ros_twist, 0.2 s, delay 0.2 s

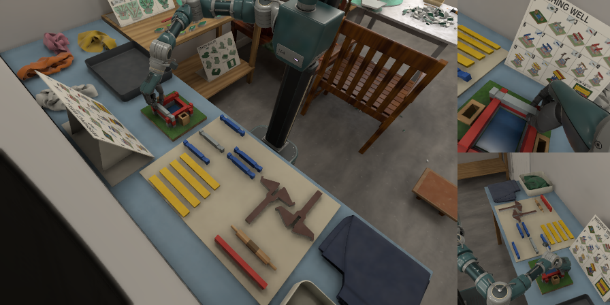R 594 -285 78, -2 22 -97, 100 1 -2, 5, tips 14 32 124, 16 60 125, 7 44 72, -10 40 64, -22 40 57. Base. Camera 958 439 835, -44 -36 -82, -70 72 6

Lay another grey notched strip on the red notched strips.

twist: {linear: {x: 0.000, y: 0.000, z: 0.000}, angular: {x: 0.00, y: 0.00, z: 0.00}}
gripper: {position: 0.011}
thumb: {thumb_x: 0.000, thumb_y: -0.006, thumb_z: 0.000}
index: {index_x: -0.005, index_y: 0.009, index_z: 0.000}
middle: {middle_x: 0.000, middle_y: 0.000, middle_z: 0.000}
ring: {ring_x: 0.000, ring_y: 0.000, ring_z: 0.000}
little: {little_x: 0.000, little_y: 0.000, little_z: 0.000}
cmd_vel: {linear: {x: 0.000, y: 0.000}, angular: {z: 0.00}}
